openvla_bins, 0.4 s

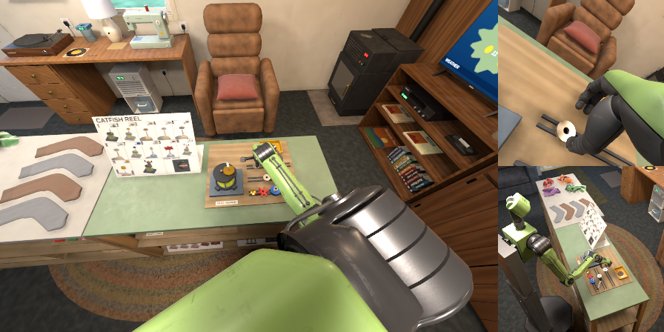R 39 -28 852, 0 54 84, -4 -84 54, 45, tips 15 17 124, 24 77 125, 6 77 125, -10 40 67. Base. Head -31 56. Camera 759, 0 -56 -83

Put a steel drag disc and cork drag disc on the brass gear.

128 130 129 128 128 128 122 128 128 128 128 128 128 128 128 128 128 128 128 128 128 128 128 128
